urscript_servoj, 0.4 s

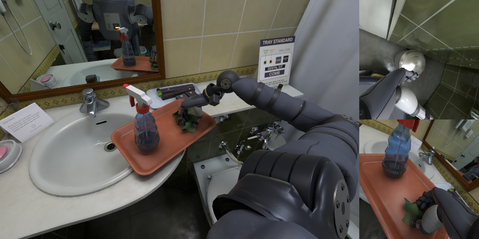R joints -38 71 43 118 93 -62 -8, 410 -396 848, -3 15 -99, 92 40 4, 33, tips 15 23 124, 21 71 125, 4 71 125, -12 67 122, -28 70 109. L joints -37 39 -26 92 74 9 89, 260 243 483, 69 -70 -20, -22 -46 86, 96, tips 15 12 123, 21 -106 124, 4 -106 125, -13 -107 122, -28 -104 102. Torso joints 568. Base. Head -44 43. Camera 110 -57 1285, 53 -51 -68, -69 -72 0
servoj([-0.6560, 1.2427, 0.7420, 2.0614, 1.6152, -1.0862, -0.1447]) # right
rq_move(168) # right
set_thumb([0.015, 0.023, 0.124]) # right
set_index([0.021, 0.071, 0.125]) # right
set_middle([0.004, 0.071, 0.125]) # right
set_ring([-0.012, 0.067, 0.122]) # right
set_little([-0.028, 0.070, 0.109]) # right
servoj([-0.6441, 0.6728, -0.4559, 1.6024, 1.2966, 0.1509, 1.5610]) # left
rq_move(0) # left
set_thumb([0.015, 0.012, 0.123]) # left
set_index([0.021, -0.106, 0.124]) # left
set_middle([0.004, -0.106, 0.125]) # left
set_ring([-0.013, -0.107, 0.122]) # left
set_little([-0.028, -0.104, 0.102]) # left
set_torso([0.568])
set_base([0.000, 0.000, 0.0000])
set_head([-0.7658, 0.7486])

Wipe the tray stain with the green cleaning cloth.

servoj([-0.6291, 1.2591, 0.7928, 2.0632, 1.6451, -1.1500, -0.1191]) # right
rq_move(79) # right
set_thumb([0.015, 0.004, 0.124]) # right
set_index([0.021, 0.089, 0.125]) # right
set_middle([0.004, 0.098, 0.123]) # right
set_ring([-0.012, 0.086, 0.123]) # right
set_little([-0.027, 0.089, 0.109]) # right
servoj([-0.6435, 0.6734, -0.4572, 1.6019, 1.2963, 0.1517, 1.5623]) # left
set_base([0.000, 0.000, -0.0003])
set_head([-0.7635, 0.7478])
